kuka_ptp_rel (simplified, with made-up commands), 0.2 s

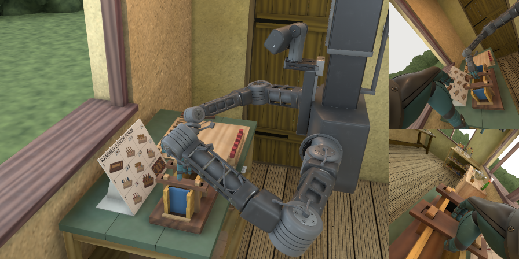R joints 78 36 -86 88 105 -58 -44, 537 -54 170, -1 -1 -100, 2 100 -1, 59, tips 15 10 124, 24 84 126, 6 84 125, -10 42 59. L joints 95 86 -73 108 128 -68 -37, 470 328 433, 13 -23 -97, -48 84 -26, 96, tips 15 12 123, 21 -106 124, 4 -106 125, -13 -107 122. Torso joints 400. Base. Camera 116 1333 1104, 25 -85 -46, -96 -28 0

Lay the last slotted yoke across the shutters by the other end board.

R: PTP_REL {A1 0.20, A2 0.08, A3 0.14, A4 0.13, A5 0.07, A6 -0.23, A7 0.15}
R: GRIP(60.1)
R: SET_thumb({thumb_x -0.1, thumb_y 1.1, thumb_z 0.0})
R: SET_middle({middle_x 0.0, middle_y -1.0, middle_z 0.0})
R: SET_ring({ring_x 0.0, ring_y -0.9, ring_z 3.1})
